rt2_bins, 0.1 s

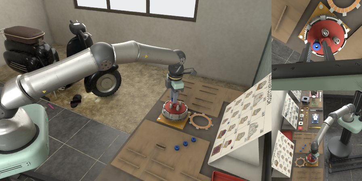R 749 41 883, 0 0 -100, -15 -99 0, 29. Base. Camera 289 -691 1506, 28 78 -56, 94 -35 -3

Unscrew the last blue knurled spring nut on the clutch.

0 128 128 128 128 128 125 189 128 128 128
